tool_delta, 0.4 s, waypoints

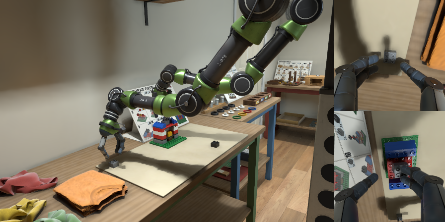R -47 374 1303, 1 100 0, 77 -1 -64, 45, tips 0 -32 145, 12 31 147, -12 30 147. L -250 446 1014, 2 100 2, -62 3 -78, 43, tips 0 31 145, 12 -30 146, -12 -29 146. Base. Camera 1317, -1 26 97, 100 4 0

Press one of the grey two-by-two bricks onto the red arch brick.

R500498523501500500501t500500500i500500500m500500500 L500500500500500500501t500500500i500500500m500500500
